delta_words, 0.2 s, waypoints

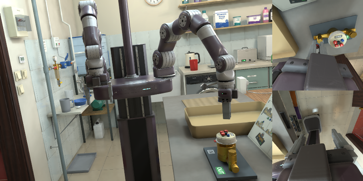R -198 261 1153, 0 100 0, -100 0 -4, 94. L 348 359 1038, 0 100 1, -45 1 -89, 14. Base. Camera 1394, -2 20 98, 99 11 0

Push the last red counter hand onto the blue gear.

R right 1 away 1 tipaway 0 L left 15 up 2 near 64 tipnear 1 cw 13 close 7 B501500500
